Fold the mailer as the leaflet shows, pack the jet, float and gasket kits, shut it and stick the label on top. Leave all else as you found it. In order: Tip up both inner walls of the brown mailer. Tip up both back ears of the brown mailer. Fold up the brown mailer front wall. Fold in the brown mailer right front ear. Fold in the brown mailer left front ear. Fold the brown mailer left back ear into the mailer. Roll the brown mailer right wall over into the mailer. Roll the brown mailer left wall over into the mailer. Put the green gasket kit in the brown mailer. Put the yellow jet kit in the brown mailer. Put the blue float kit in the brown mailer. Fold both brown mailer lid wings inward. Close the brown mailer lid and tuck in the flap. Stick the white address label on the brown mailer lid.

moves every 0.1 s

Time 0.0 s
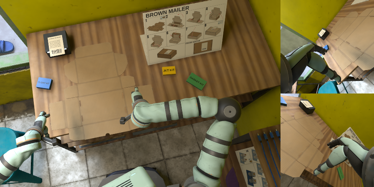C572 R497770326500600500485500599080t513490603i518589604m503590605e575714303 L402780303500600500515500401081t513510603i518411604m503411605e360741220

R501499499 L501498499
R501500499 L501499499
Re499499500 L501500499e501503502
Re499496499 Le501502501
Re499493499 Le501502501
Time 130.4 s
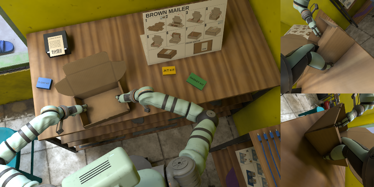C572 R482821349491590542402499482005t509536605i518552604m503555604e574773308 L426819329495598520409504458024t513470605i518434606m503434606e359765258

L500501498504500503500t500496500
L500501498504500503500t500496500
L500500498504500503500t500496500
L500500499503500503500t500495498i500505499m500503499
L500501499502500502500t502483492i499514497m500507498
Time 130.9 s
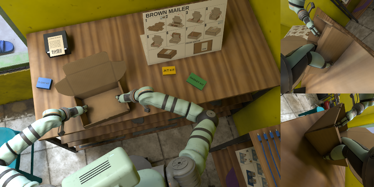C572 R482821349491590542402499482005t509536605i518552604m503555604e574773308 L426820329490596526409502458021t513467605i518434606m503434605e360767257

L500500499502500502500t503474486i499521495m500511497
L500500499502500502500t504472484i499522494m500512497
L501499499502500501500
L502498499502500501500
L502497499502500501500m501507498
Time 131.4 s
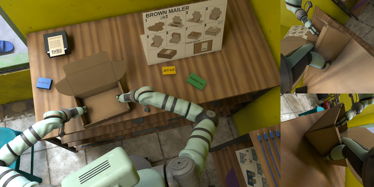C572 R482821349491590542402499482005t509536605i518552604m503554604e574773308 L426820329487595529409500458010t512462602i517441605m503440604e360768256

L502498499502500501500
L502498499502500501500
L503497499503500501500
hold
L502498499502500500500
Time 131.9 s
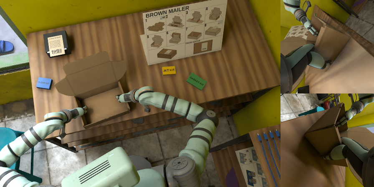C572 R482821349491590542402499482005t509536605i518552604m503554604e574773308 L426820329485594532409500458009t512462602i517441604m504440604e360769256

L502498499503500501500
hold
L502497499502500501500
L502498499503501501500
L502498499503501501500
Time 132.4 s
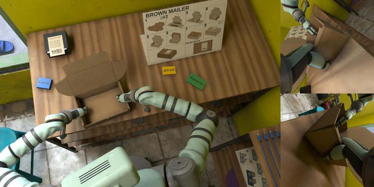C572 R482821349491590542402499482005t509536605i518552604m503554604e574773308 L426820329483592535409499458009t513462602i517441604m504440604e360770255

L503497499503500501500
hold
L502498500503500501500
L502498500
L502497499503501501500
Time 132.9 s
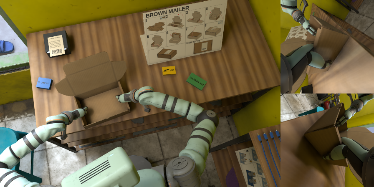C572 R482821349491590542402499482005t509536605i518552604m503554604e574773308 L426820329481591537409498458009t513462602i517442604m504441604e360771254

L502498499504501501500
hold
hold
L501497500497500495500
L501496501492500490500
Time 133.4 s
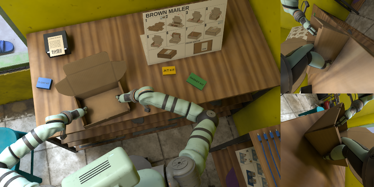C572 R482821349491590542402499482005t509536605i518552604m503554604e574773308 L426820329484593535409500458008t512462602i517442604m504441604e360770254

L500496501491501490500
L500496501493501493500
L502497499500500500500
L503498498507500507500t505477488
L503498498507500506500
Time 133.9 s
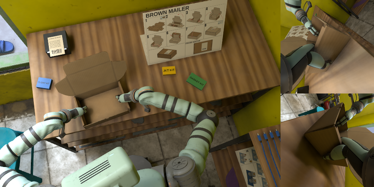C572 R482821349491590542402499482005t509536605i518552604m503554604e575773308 L426820329485594532409500458007t513462602i517443604m504441604e359767256

hold
L502498500
hold
hold
L501498499500500497500
L501498500499500495500
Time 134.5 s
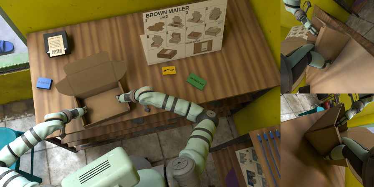C572 R482821349491590542402499482005t509536605i518552604m503554604e575773308 L426820329486593533409501458007t513462603i517443604m504442604e359768255

L501497500496501494500
L500497500494501494500
L502497499500500501500
L503498498507500507500
L503498499507500506500
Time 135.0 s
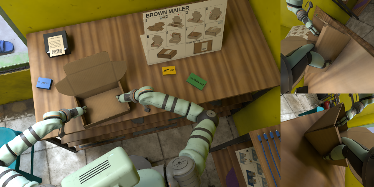C572 R482821349491590542402499482005t509535605i518551604m503554604e575773308 L426820329486594531409501458007t513461603i517443604m504442604e359767256

hold
hold
hold
L501498499500500497500
L501498500498500495500
